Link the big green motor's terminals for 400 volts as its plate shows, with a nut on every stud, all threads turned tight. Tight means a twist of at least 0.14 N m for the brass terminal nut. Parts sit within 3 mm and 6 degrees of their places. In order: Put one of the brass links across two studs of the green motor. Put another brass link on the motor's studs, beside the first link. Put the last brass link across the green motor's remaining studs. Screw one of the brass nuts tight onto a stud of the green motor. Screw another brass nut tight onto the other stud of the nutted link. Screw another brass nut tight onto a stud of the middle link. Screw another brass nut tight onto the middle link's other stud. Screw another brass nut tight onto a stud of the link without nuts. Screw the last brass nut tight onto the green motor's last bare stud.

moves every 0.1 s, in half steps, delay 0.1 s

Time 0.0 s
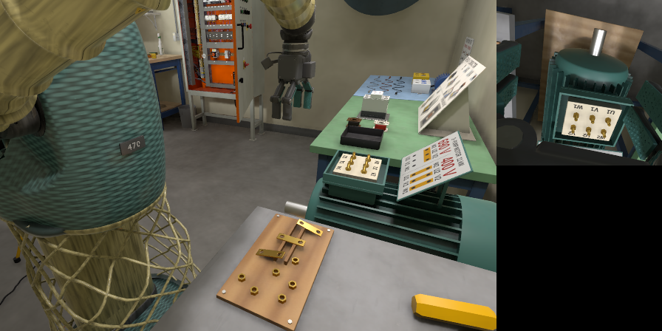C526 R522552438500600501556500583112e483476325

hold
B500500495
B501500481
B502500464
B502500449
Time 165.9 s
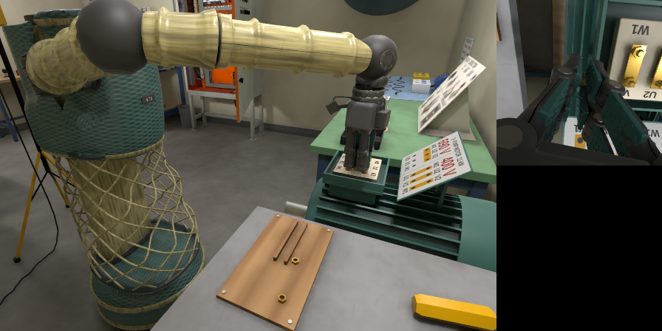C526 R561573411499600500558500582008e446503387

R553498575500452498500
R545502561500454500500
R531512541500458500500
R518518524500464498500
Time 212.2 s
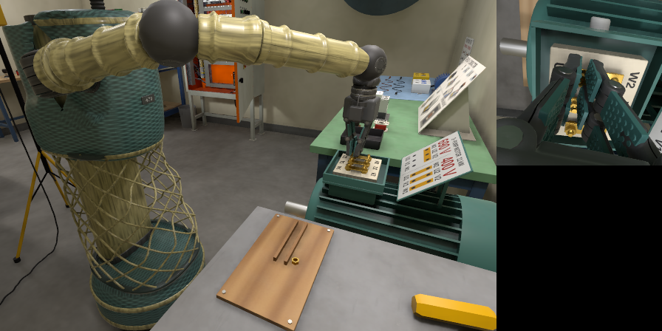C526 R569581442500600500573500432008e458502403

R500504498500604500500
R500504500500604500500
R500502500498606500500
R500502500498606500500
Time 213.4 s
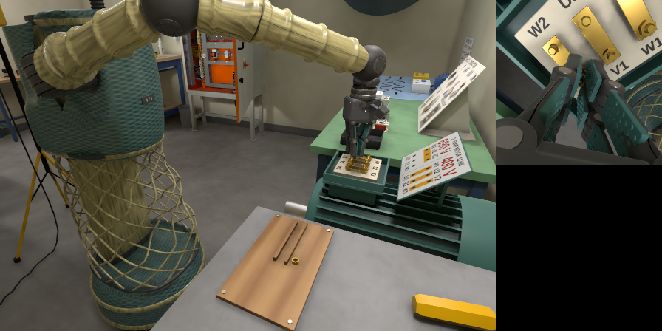C526 R569581442500600500401500511008e458488411

R500502498500578500500
R500502498500552500510
R500502498498524500509
hold
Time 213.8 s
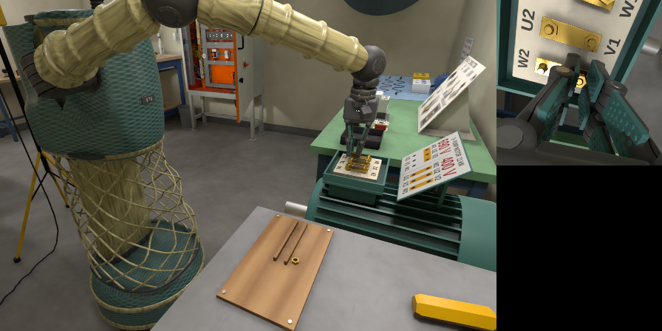C526 R569581442500600500414500550017e459485414

R500498502500500500500
R500498502500484500500
R500500500500442500500
R500502500500408500500
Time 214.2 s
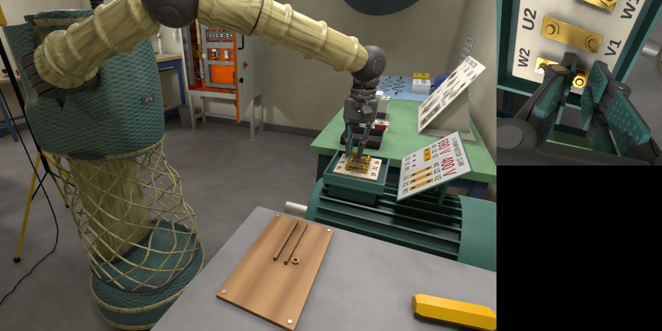C526 R569581442500600500405500532017e459486412

R500500500500398502500
R500500502500396502500
R500500502500396500500
R500500498500396500500
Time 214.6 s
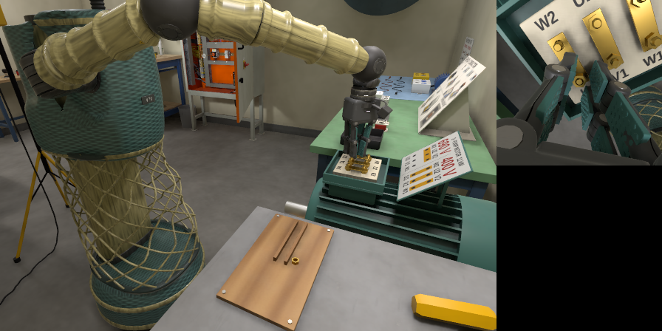C526 R569581442500600500407500464017e458491409

R500500500500396500500
R500500502500396502500
R500500502500396502500
R500502500500398500500
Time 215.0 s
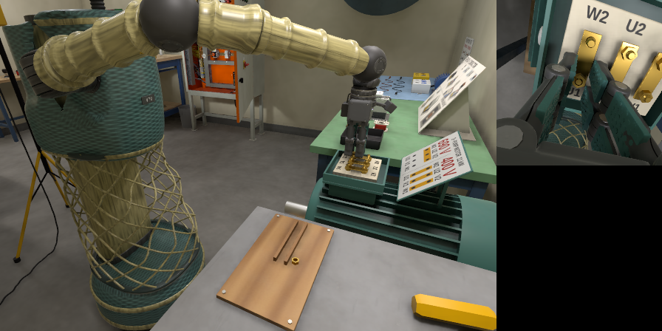C526 R569581442500600500469500405017e458497405

R498500500500396500500
R498500502500396500500
R500500502500396502500
R500500500500396502500
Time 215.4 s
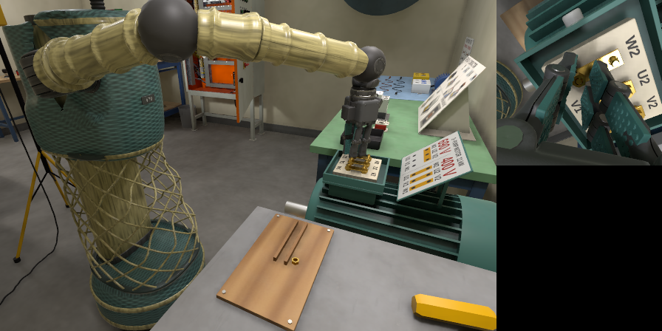C526 R569581442500600500547500412017e458501403

R500500500500398500500
R500502500500400500500
R500500500500400502500
R500500500500400502500
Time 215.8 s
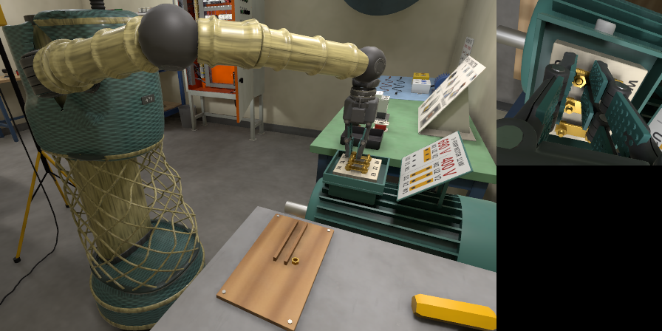C526 R569582442500600500595500470017e458505402

R500500502500400500500
R500500500500402500500
R500500500500402500500
R500500500500402502500
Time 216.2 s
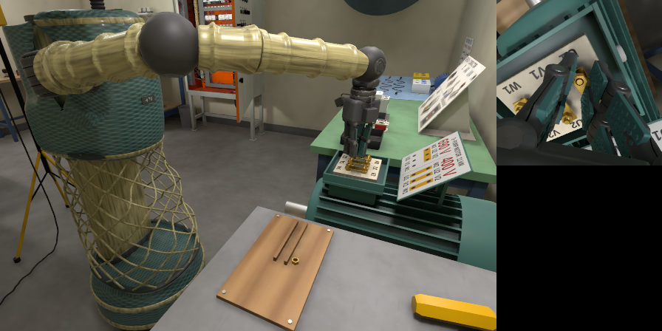C526 R569582442500600500590500544017e457508400

R500500502500400502500
R500500502500402500500
R500500500500402500500e500522494
R500500502500412500500
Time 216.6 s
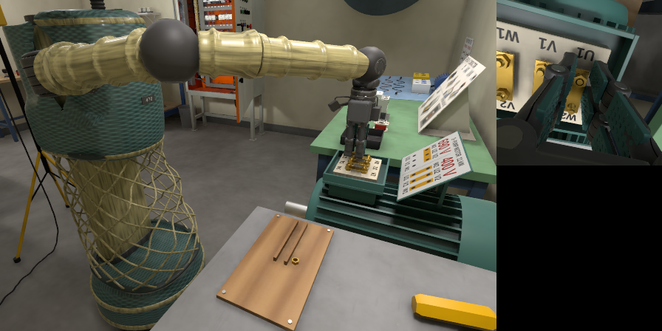C526 R569582442500600500544500590017e457510400

R500502502500430500500e500518496
R498500502500456500500
R498500500500484500500
R500498500
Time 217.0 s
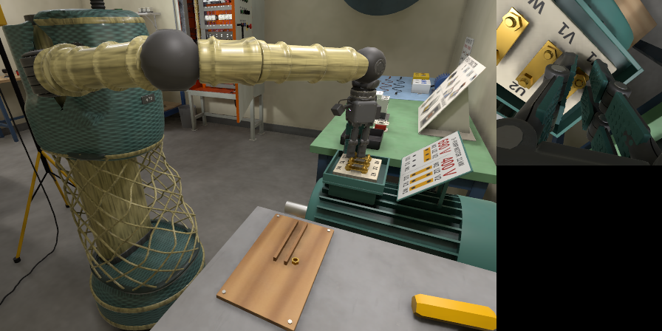C526 R569582442500600500501500600017e457514399

R500498500500500500483
hold
hold
hold
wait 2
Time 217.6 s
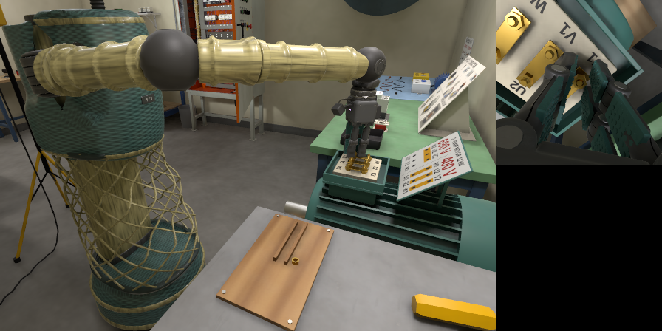C526 R569582442500600500501500600013e457514399

R500500500
hold
hold
hold
R500500500498542500500
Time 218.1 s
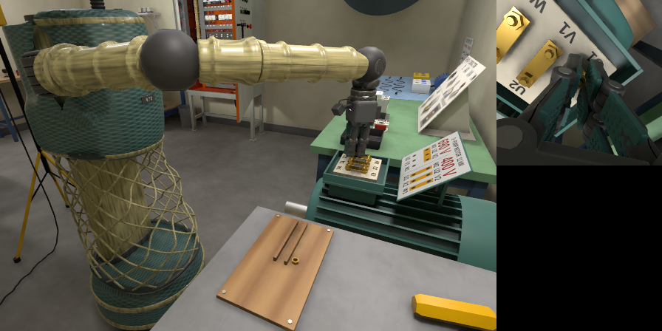C526 R569582442500600500501500600008e457514399

R500500500498584500500e502484506
R500500500500598500500e502450514
R500500500500598500500
R500500500498600500500
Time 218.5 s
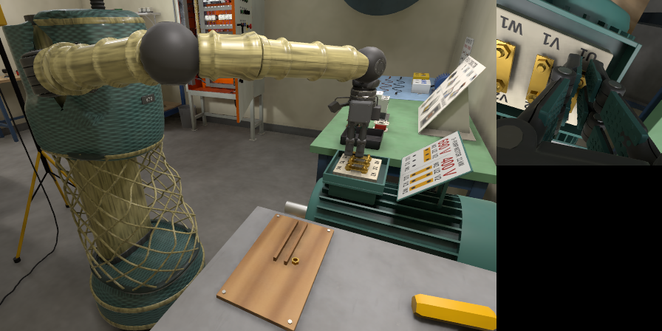C526 R569582442500600501557499582008e458507401

R500500500498600500500
R500500498500600498500
R500500498500602498500e500478506
R500500498500602500500
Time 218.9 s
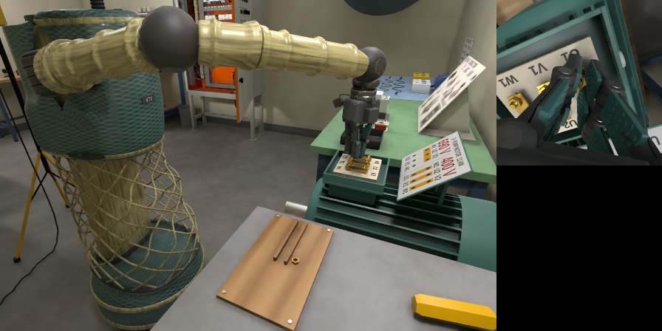C526 R569582442500600500598500519008e458503402

R500500500498604500500
R500500500498604500500
R500500500500604498500
R500498500500604498500
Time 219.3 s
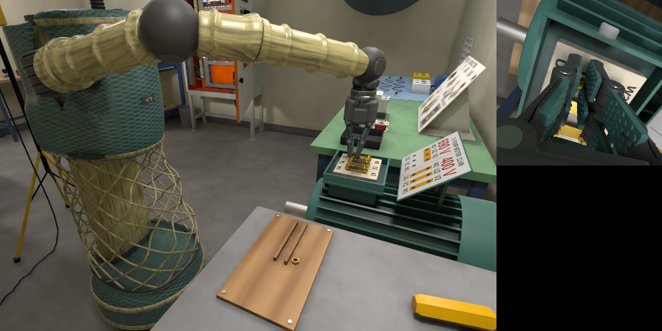C526 R569582442500600500588500452008e458500404

R500498498498604500500
R500498498498604500500
R500498500500604500500
R500498498500602498500
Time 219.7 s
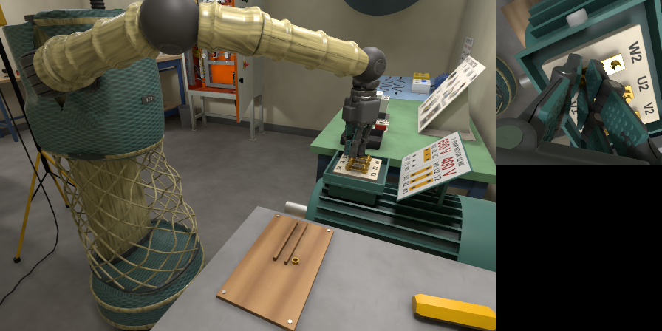C526 R569582442500600500517500401008e458495406

R500498498498604498500e502470518
R500498498498604500500
R500498500498602500500
R500498498498604500500
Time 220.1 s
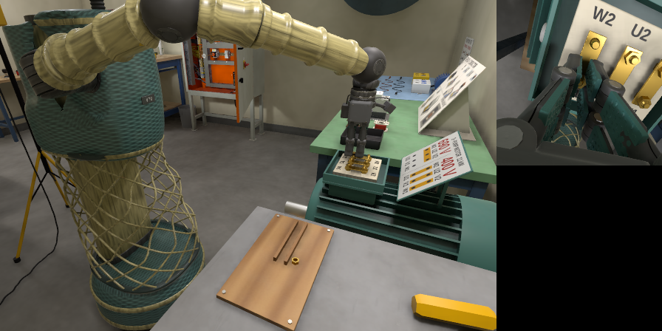C526 R569582442500600500442500419008e459490410

R500498498500604500500
R500498498498604498500
R500498498498606500500e503468528
R500498498500608500500
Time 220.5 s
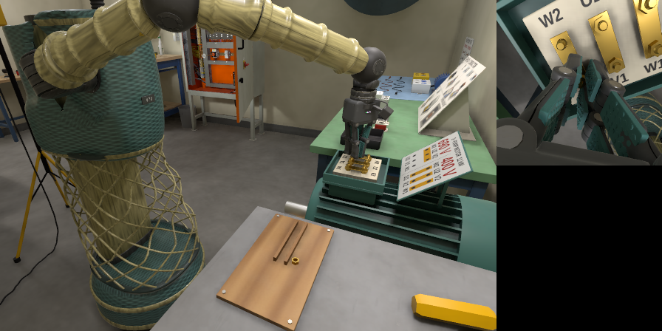C526 R569582442500600500401500485008e459485414

R500498498498594500500
R500498498498572500510
R500498498498544500509
R500498500498518500500
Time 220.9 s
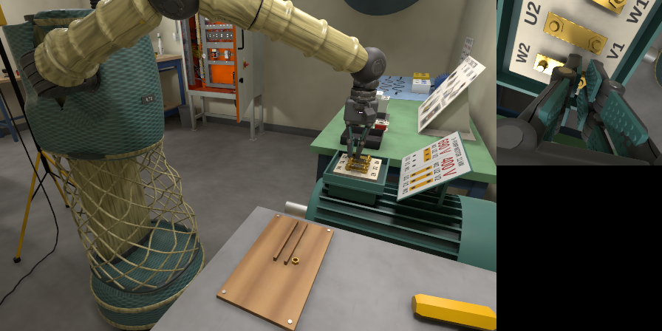C526 R569582442500600500412500547016e460481418

R500500502
hold
R500500500500470500500
R500500500500426500500
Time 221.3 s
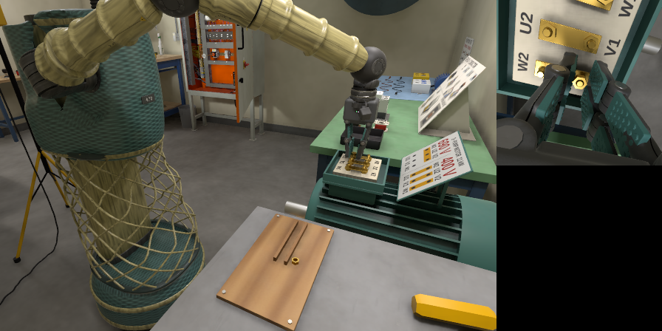C526 R569582442500600500412500548017e460481418

R498500500500400500500
R500500500500394500500
R500500502500396502500
R500500498500396502500
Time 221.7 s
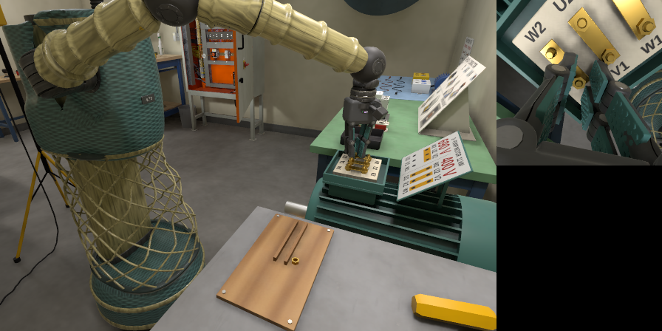C526 R569582442500600500403500476017e459487412

R500500500500396500500
R500500502500396500500e498520486
R500498502500398502500
R500500500500398502500
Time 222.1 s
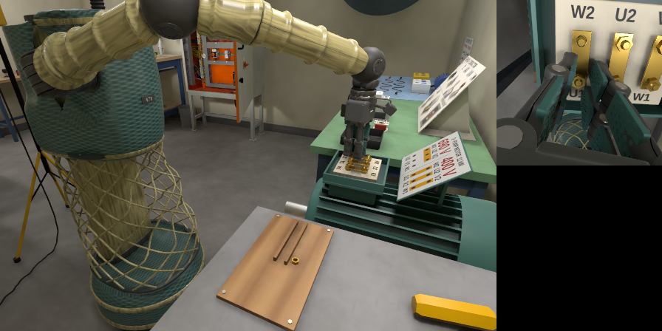C526 R569582442500600500450500414017e458492409

R500502500500396500500
R498500500500396500500
R498498502500396502500
R500500502500398502500
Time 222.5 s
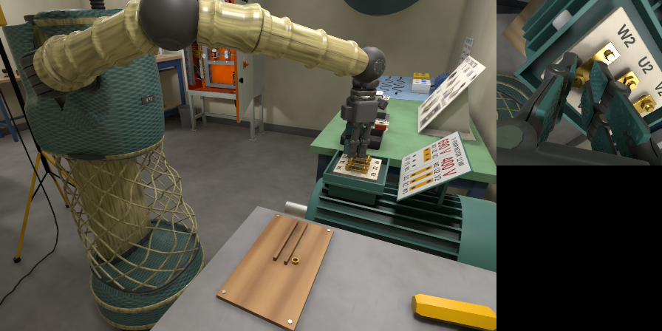C526 R569582442500600500517500401017e458495406

R502500500500398500500
R500500500500396500500e500528486
R500500500500396502500
R500500500500398502500
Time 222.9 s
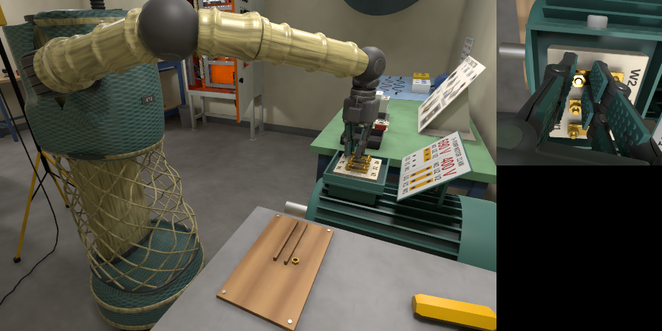C526 R569582442500600500587500451017e458502403

R500502502500400500500
R500500500500400500500
R498498500500402502500
R500500500500402502500
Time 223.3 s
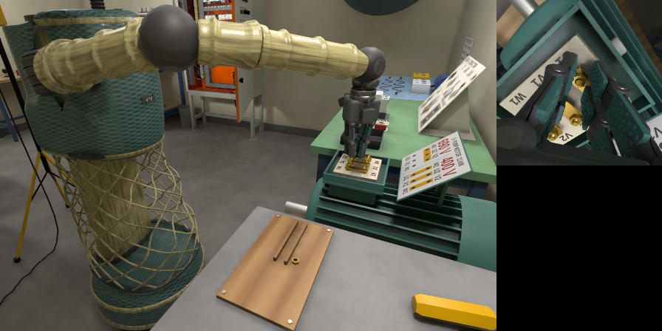C526 R569582442500600500597500526017e458506401

R500500502500400500500
R500500502500400500500
R500498500500402500500
R500500502500406502500e500522496
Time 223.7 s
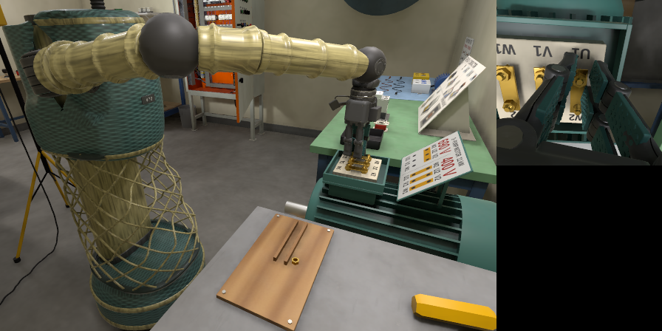C526 R569582442500600500552500585017e457509400

R500500502500420502500
R500502500500442500500
R500498500500470500500
hold
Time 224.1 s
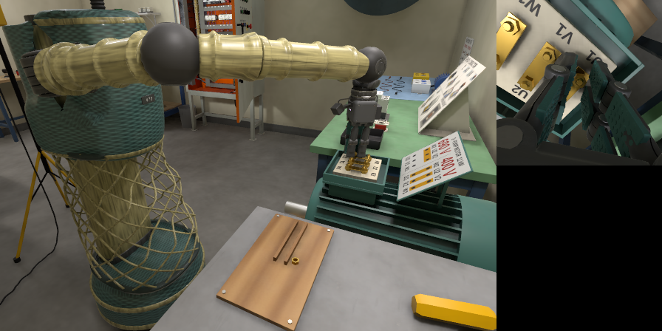C526 R569582442500600500502500600017e457512400

hold
R500500500500500500483
hold
hold
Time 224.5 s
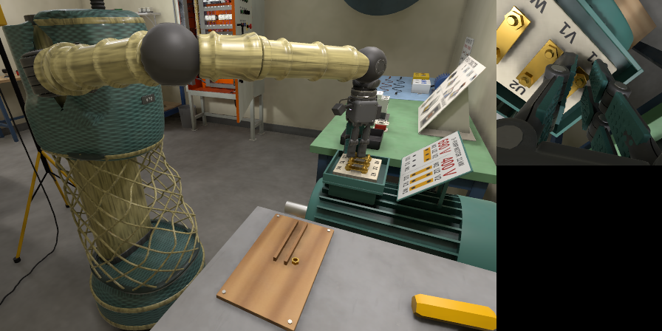C526 R569582442500600500500500600009e457512400

hold
hold
hold
R500500500498542498500e500488502
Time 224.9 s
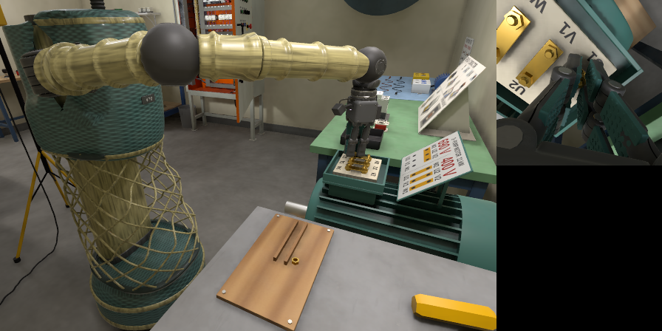C526 R569582442500600500500500600008e457512400

R500500500498586498500
R500500500500598500500
R500500500500598500500
R500500500500600498500e500480504
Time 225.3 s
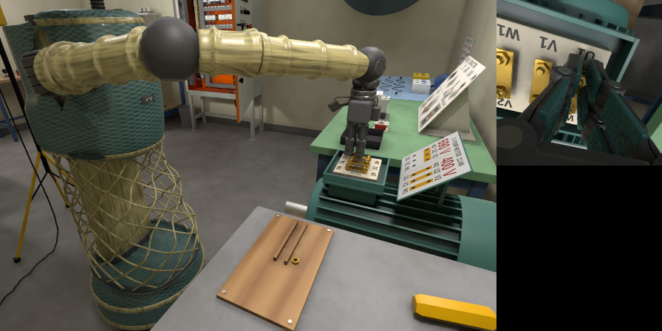C526 R569582442500600500564500577008e458509401

R500500500500600498500
R500500500500598500500
R500500498500598500500
R500500500498600500500
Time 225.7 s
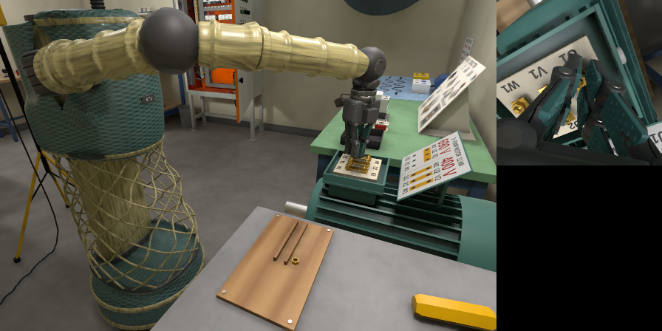C526 R569582442500600500599500511008e458505402

R500500500498602500500
R500500500500604498500
R500498498500604498500
R500498498500604498500
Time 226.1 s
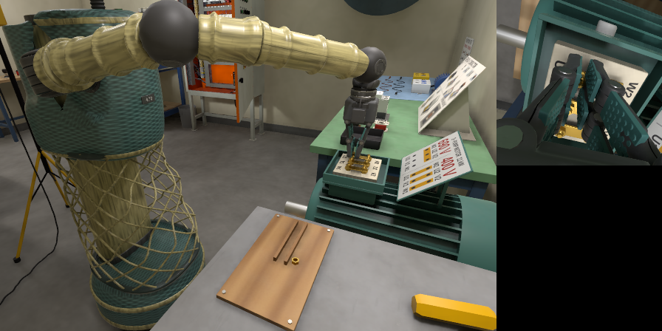C526 R569582442500600500577500437008e458502403

R500498500498602500500
R500498500498604500500
R500498500500604498500
R500498498500604498500
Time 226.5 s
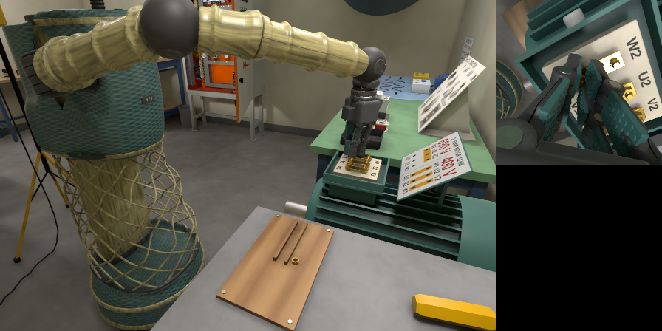C526 R569582442500600501509501400008e458498405

R500498498498602500500e500472516
R500498498498604500500
R500498500498604500500
R500498500498604500500
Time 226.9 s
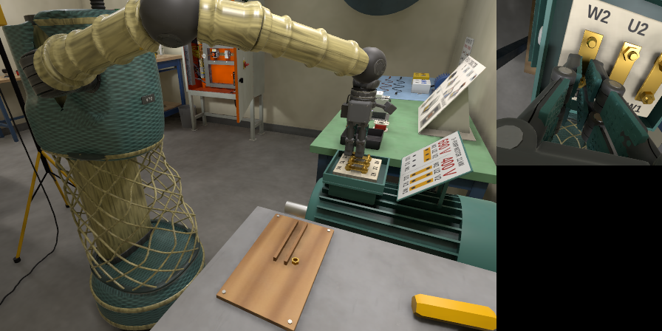C526 R569582442500600501443500418008e458494407

R500498498498602500500
R500498498498604498500
R500498498498604498500
R500498498498604500500
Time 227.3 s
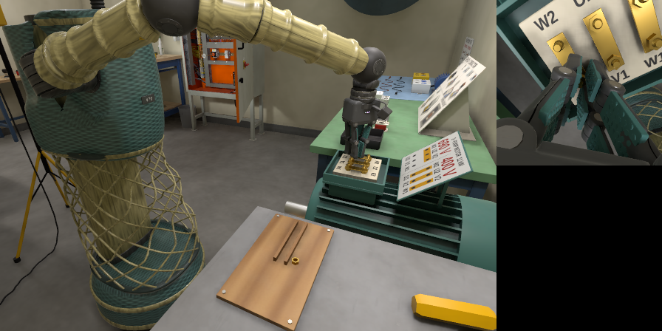C526 R569582442500600500400500493008e459488411

R500498498500596500500
R500498498500574500500e502476522
R500498498498548500510
R500498498498522500509
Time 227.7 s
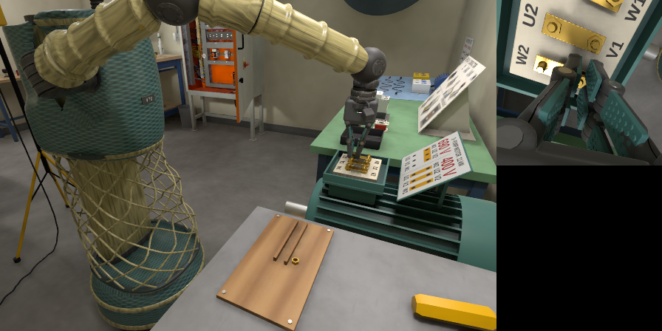C526 R569582442500600500412500548010e459483416

hold
hold
R500498502500480500500
R500498504500438500500
